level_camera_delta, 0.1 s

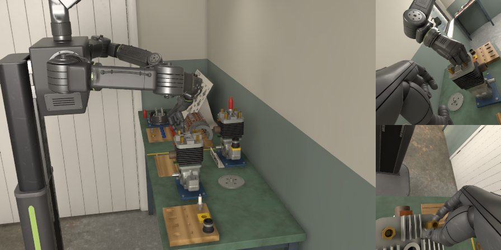R -45 539 1444, 20 97 -13, -83 24 51, 5, tips 13 26 105, 13 50 106, 6 36 62, -8 34 55, -18 33 50. L -83 462 1632, 17 95 -26, -51 31 80, 18, tips 14 -18 90, 14 -60 91, 5 -36 62, -8 -34 55, -18 -32 50. Base. Camera 776, -1 34 94, 100 2 0

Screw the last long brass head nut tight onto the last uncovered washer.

R500500500500500500495t501516495i502489495m500500498r500500498l500500498 L500500500500500500501t500500500i500500500m500500500r500500500l501500500 B500500500
